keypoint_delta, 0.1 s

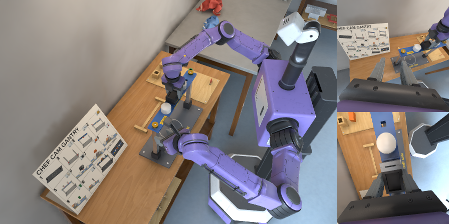R 39 997 924, 8 98 16, 89 0 -46, 50. L -8 863 583, -47 64 61, 80 0 61, 42. Camera 1269, 1 78 63, 100 -1 0

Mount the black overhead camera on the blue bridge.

R499501500492500505511500495 L500500500
